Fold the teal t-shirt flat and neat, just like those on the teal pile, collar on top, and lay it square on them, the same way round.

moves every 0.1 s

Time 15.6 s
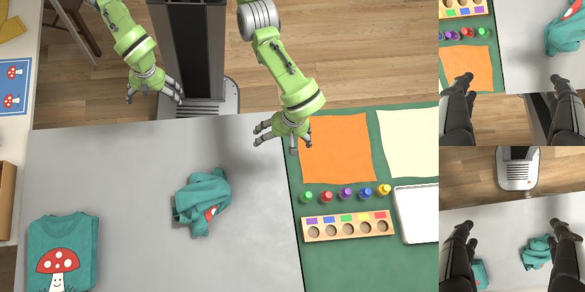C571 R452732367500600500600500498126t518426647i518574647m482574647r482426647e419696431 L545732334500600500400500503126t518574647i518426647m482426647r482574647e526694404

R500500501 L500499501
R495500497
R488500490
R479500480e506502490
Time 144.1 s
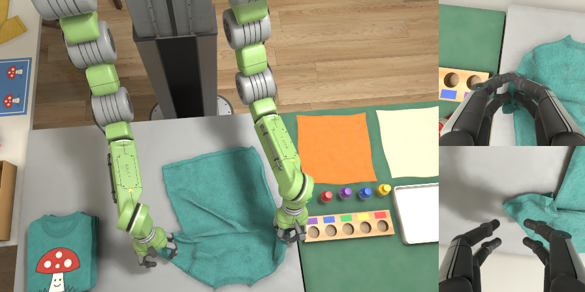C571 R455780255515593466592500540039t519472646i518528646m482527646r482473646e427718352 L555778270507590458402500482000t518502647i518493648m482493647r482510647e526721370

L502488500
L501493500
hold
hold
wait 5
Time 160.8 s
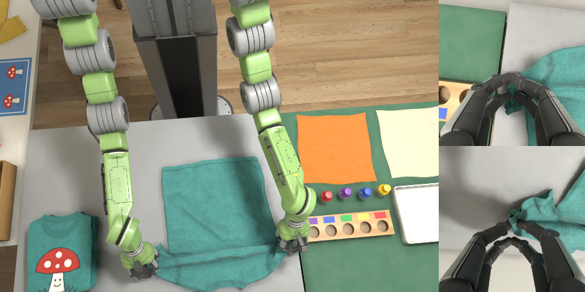C571 R444787245510592461596502528000t519497647i518513647m482504648r482494647e426716345 L558786263507591458402500482000t518502647i518493648m482493647r482510647e528719362

L500502501
R499500501 L500500501
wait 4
Rt500514492i500478490m500478487r500520489 Lt500472480i500543467m500540469r500460471
Rt500502496i500489495m500493494r500507495 Lt500489491i500523484m500521485r500477486
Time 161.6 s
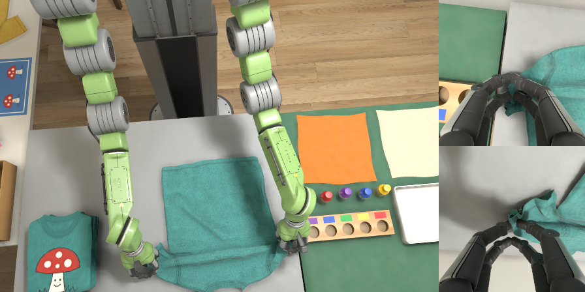C571 R444788245510591461596502528000t519497647i518513647m482504648r482494647e426716345 L558787263507590458402500482000t518502647i518493648m482493647r482510647e529719362

Rt500488499i500502499m500510498r500492499 Lt500510499i500497496m500496497r500501498
Rt500483500i500508500m500517499r500486500 Lt500517500i500486499m500487499r500511500
Rt500483500i500510501 Lt500515501m500485500r500513501
R500498501t500492500 Lr500512501
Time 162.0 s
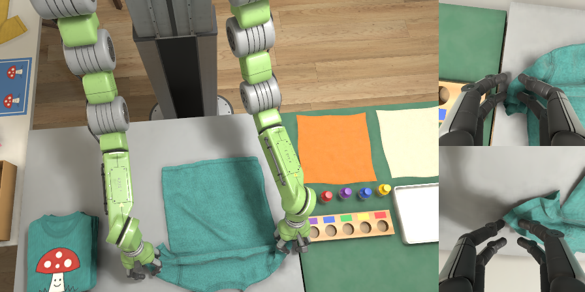C571 R444788245510592461596502528024t519479647i518520647m482518646r482481647e426716345 L558787263507591458402500482020t518519647i518483646m482481646r482519646e529719362

Ri500502500r500497500 L499498501m500495500r500504500
R500499501t500501500m500501500 Lm500500501
hold
R499499501
R499498501 L500498501m500501500
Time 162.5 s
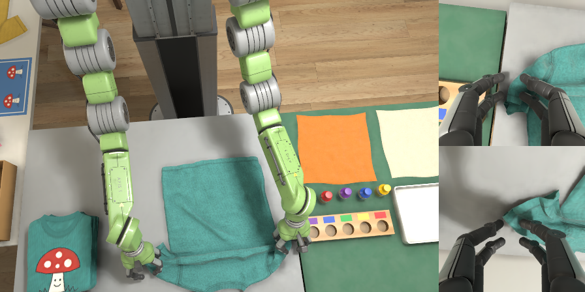C571 R444788245510592461596502528025t518479647i518521647m482521646r482480647e426716345 L558787263508590458402500482024t518520647i518480647m482479647r482521646e528719362

hold
hold
hold
R500491501 L499491500
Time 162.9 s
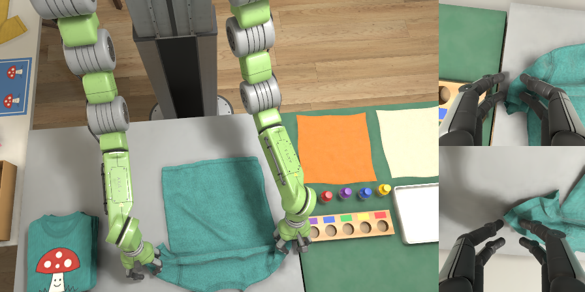C571 R444787245510592461596502528025t518479647i518521647m482521646r482480647e426716345 L558787263508590458402500482024t518520647i518480647m482479647r482521646e528719362

R500481501 L499481500
R500472501 L499472500
R500468502 L499469502501500500500e500499498
R500468504504502501500 L499468502504500501500e502497493
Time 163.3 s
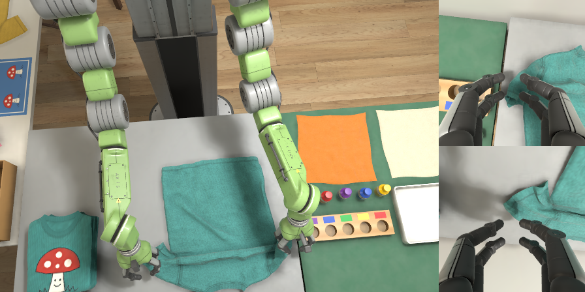C571 R444776245509592461596502528025t518479647i518521647m482521646r482480647e425716346 L557775263508591459402500482024t518520647i518480647m482479647r482521646e528718363

R501472507508503501500 L498471504507500501500
R501474513510503501500 L495474505509500501500
R501476520510504502500 L492477509510500502500
R501477528510504502500 L490478513509500502500
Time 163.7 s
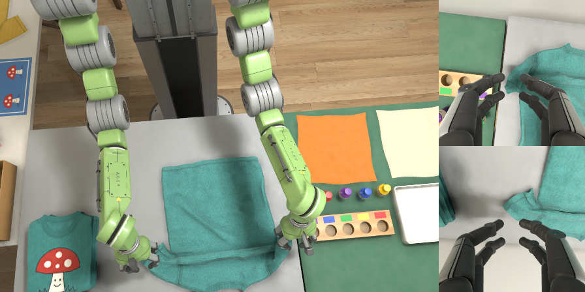C571 R445766250506596471597501524025t519479646i518521647m482521646r482480647e427713344 L556766265506595469402500482024t518520647i518480647m482479647r482521646e529715359

R502479535511503502500 L488479517509500502500
R502482541511503502500 L485482520510500502500
R502486543510504502500 L484486521510500502500
R502491538509503501500 L486492519508500501500
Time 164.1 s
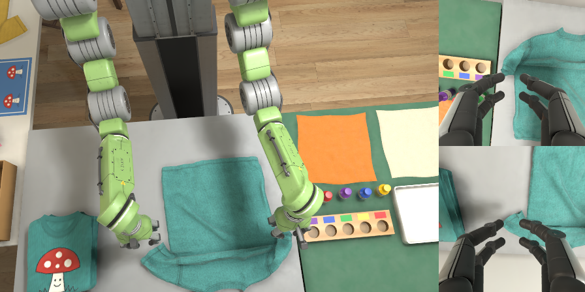C571 R446758269502599486598500518025t519479646i518521647m482521646r482480647e427713350 L549758274504598483402500482024t518520647i518480647m482479647r482521646e527713358

R502495529507502501500 L489495514506500501500
R501498517 L493498508
hold
R500500501501500500500
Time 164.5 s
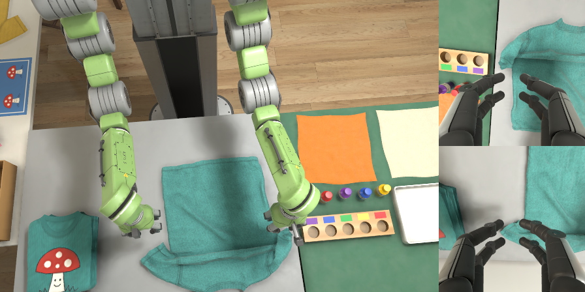C571 R446757275502600490599500517025t518479646i518521647m482521646r482480647e427713354 L547757277503599486402500482024t518520647i518480647m482479647r482521646e526712359

hold
R500499503 L499499503
R502499510501500500500 L494499511501501500500
R506500519501501500500 L489500522
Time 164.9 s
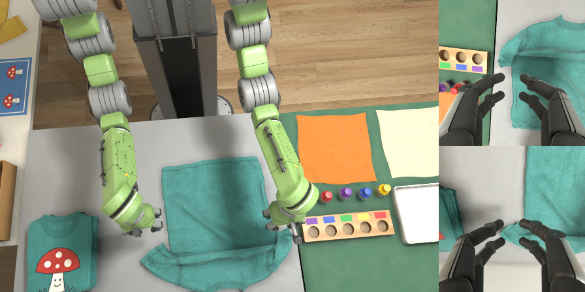C571 R447757277501600492599500517025t518479646i518521647m482521646r482480647e427713354 L546757280503599487401500483024t518520647i518480647m482479647r482521646e526712360

R511503529501501500500 L484503533502501501500
R514505536502501500500 L480505541503502501500
R514508538503502500500 L479508544504502501500
R513511537503502500500 L480511542504502501500
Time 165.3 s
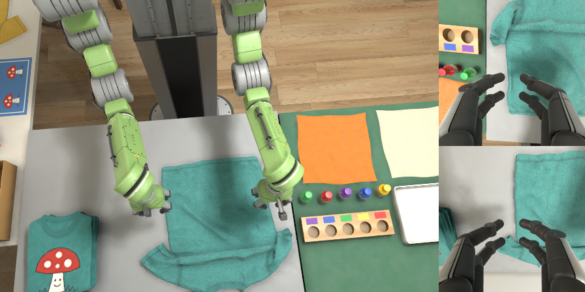C571 R453760292501600494599500514025t518479646i518521647m482521646r482480647e427716364 L538760297501600491401500485024t518520647i518480647m482479647r482521646e522716374

R512514535503502501500 L481514539504502501500
R510516534e498503511 L482516537504502501500e492509531
R509518533502502500500e493503523 L484518535504502501500
R507519533502502500500e492504523 L486519534504502501500
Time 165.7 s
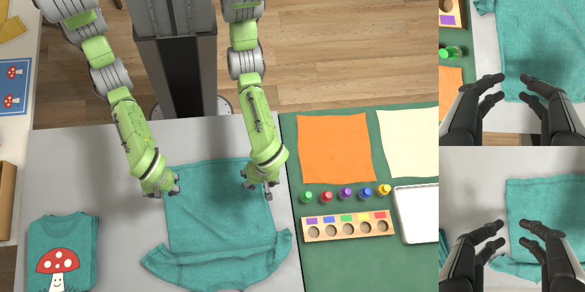C571 R457766304500600497599501512025t518479646i518521647m482521646r482480647e424718374 L531766310500600495401500488024t518520647i518480647m482479647r482521646e518719388

R506519532502502500500e492507520 L487520533503502501500e497501515
R505521530503501500500e496505510 L489522532503501500500e496504527
R504525528 L490525530502501500500
R502528527 L491528527
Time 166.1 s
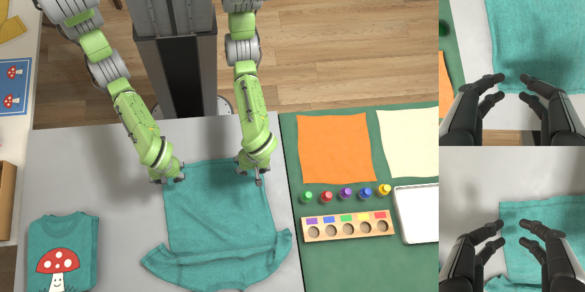C571 R459776317499600501599501511025t518479646i518521647m482521646r482480647e421721382 L526776324500600500401500490024t518520647i518480647m482479647r482521646e517721400

R501526522 L494526520
R500520516 L496521515
R500511508 L498511507
hold
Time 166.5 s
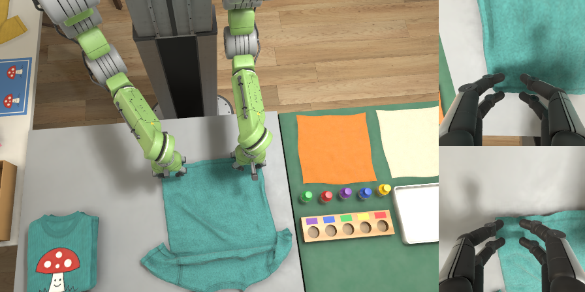C571 R460784324500600501599500511025t519479646i518521647m482521646r482480647e418723387 L524785330500600500400500490024t518520647i518480647m482479647r482521646e516722406

hold
hold
L500500501
R499500501
R500502501 L500501501
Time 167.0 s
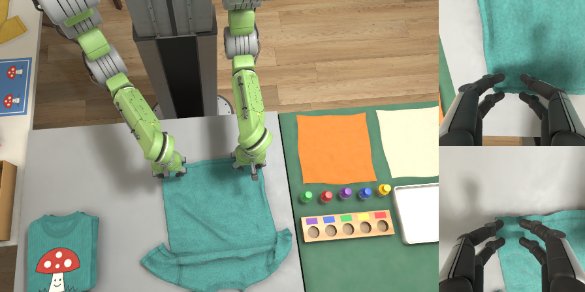C571 R460784323500600501599500511025t518479646i518521647m482521646r482480647e418723387 L525785330500600500400500490024t518520647i518480647m482479647r482521646e516722407

R500504501 L500504501
R500507500 L499507501
R500509500500501499500 L499508500
R500510500 L500509500
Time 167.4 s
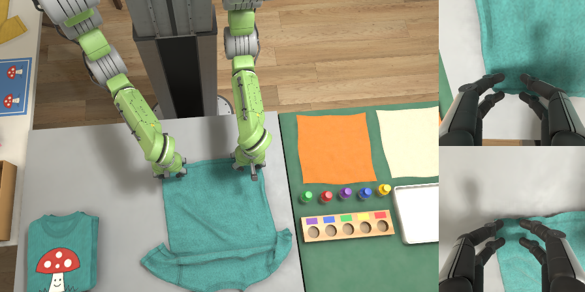C571 R460787323500600501599500510025t518479646i518521647m482521646r482480647e418724387 L524787330500600500400500490024t518520647i518480647m482479647r482521646e516722407

R500509500499500500500 L500509500
R500507500 L500507501
R499505501 L499505501
R499503501
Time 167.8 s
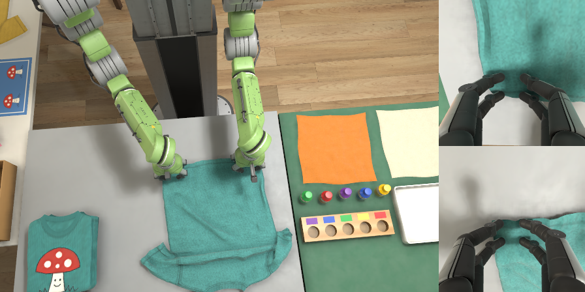C571 R460791323500600500599500510025t518479646i518521647m482521646r482480647e418724388 L525791330500600500400500490024t518520647i518480647m482480647r482521646e516723406

hold
hold
Li500499500
Rr500499500 L500501501
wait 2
R499501504 L499501503i500499500m500499500
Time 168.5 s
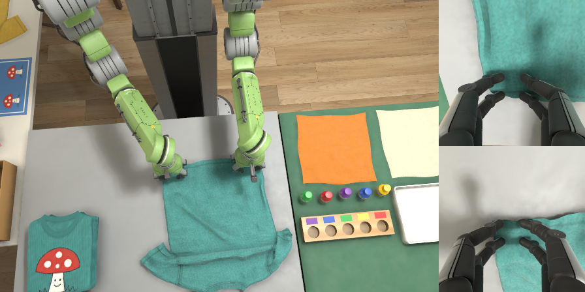C571 R460791323500600500599500510025t518479646i518520646m482520646r482480646e418724388 L525791330500600500400500490025t518520647i518480647m482480646r482521646e516723406

R499501507 L499501507
R499501511 L499501511
R498501513 L499501513r500499501
R498501515t500500501m500500501 L498501514m500499501
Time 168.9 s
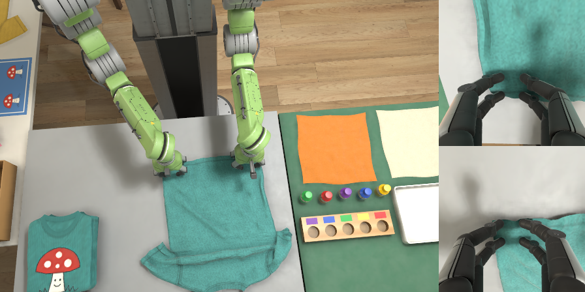C571 R460791326500600500599500510024t518479646i518520646m482520646r482480646e416724390 L524791332500600500400500490025t518520647i518479646m482480646r482521646e516722410

R498501515i500501501 L498501515
R498501515 L499501515m500499501
R498501515m500501500 L499501515
R498501515 L498501515r500501500
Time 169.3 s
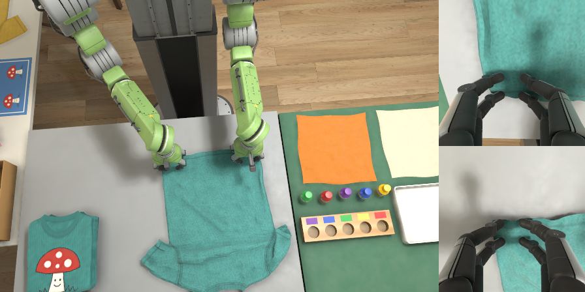C571 R459791332500600500599500510024t518480647i518521647m482520647r482479646e413724394 L524791339500600500400500490025t518520647i518479646m482480647r482520647e515721415

R498502515 L498501515
R498502515 L498502515500499500500
R498501515t500499499 L499502514
R498502515 L499502515
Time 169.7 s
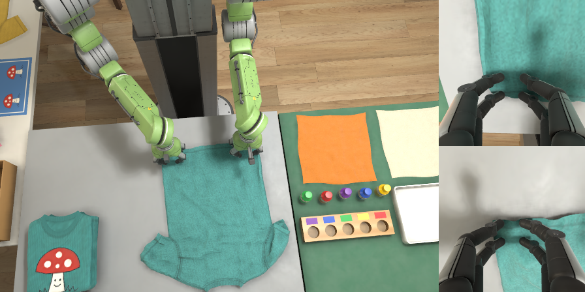C571 R458791338500600500599500510024t518480647i518521647m482521647r482479646e409723397 L523791344500600500401500489025t518520647i518479646m482480647r482520646e514720421

R498502514 L499502515
R497501514 L498502515
R498501514i500501500 L498502514i500500501m500498500r500501500
R498502512 L499502512r500502501
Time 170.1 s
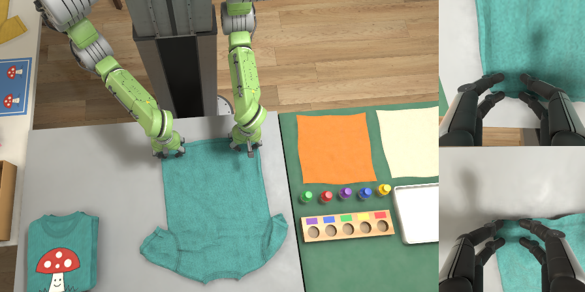C571 R458791343500600500599500510025t518479646i518520647m482521647r482479646e406722400 L522791350500600500401500489025t518520647i518479647m482480646r482520646e514718426

R499502509 L499502509m500498501
R499501505 L499502506
Rt500501501 L500502503
Li500500499
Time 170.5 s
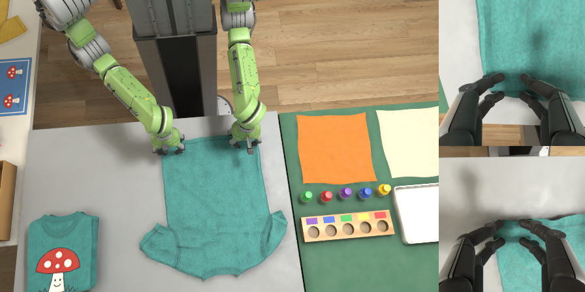C571 R457791345500600500599500510025t518479647i518521646m482521647r482479646e404722401 L522791352500600499401500489024t518520647i518480647m482479647r482521647e513717428

R500501501
hold
R500500501t500497500i500503500m500502499r500497500 L500500502t500503500i500497500m500496500r500503500
R500490501t500491500i500509500m500508499r500491500 L500490502t500505500i500494500m500492500r500507500
R500479501t500490500i500510500m500508500r500491500 L500479500500501500500m500492500r500507500
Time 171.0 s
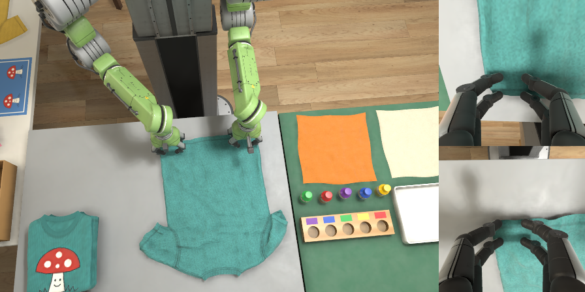C571 R457788346500600500599500510035t518474647i518526647m482525646r482474647e404722401 L522788352500600500401500490032t518524647i518476646m482474647r482525647e513717428

R499473500t500495499i500505500m500505500r500495500 L499474499500504501500m500497500r500503500
R499474498i500501500m500502501r500499500 L498475499500508502500t500501500m500501500
R498480497501499500500t500501500i500499500 L496481499499511503500r500499500
R497485496r500501500 L493485497499513505500
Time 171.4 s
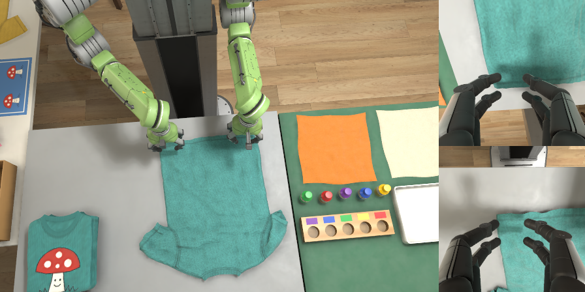C571 R457779345501600500599499511041t518471646i518529647m482528647r482471647e404720401 L521779352497600499400497500035t518526647i518474646m482473647r482527647e513715429

R495488494500499501500i500499500 L490489496499514505500
R495490492500499501500m500499500 L489491495499514505500
R495491491 L488493496499514505500
R495492491500499500500 L487494496498514505500
